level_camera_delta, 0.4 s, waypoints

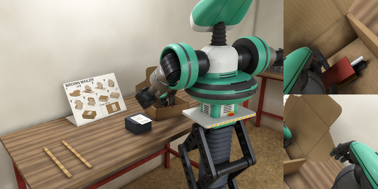R 361 513 1657, -38 90 19, -81 -43 39, 86, tips 15 -4 124, 21 98 125, 4 97 125, -13 98 122, -28 99 105. L 160 679 1574, 1 100 -1, 43 -2 -90, 20, tips 17 -22 107, 17 -71 108, 7 -44 68, -10 -41 60, -21 -40 55. Base. Camera 1559, -1 34 94, 100 3 0

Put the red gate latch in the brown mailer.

R500500500500500500499t500501500i500500500m500500500r500500500l500499500 L500518500500500500494t500496498i501505498m500500499r500500499l500500500 B500500500
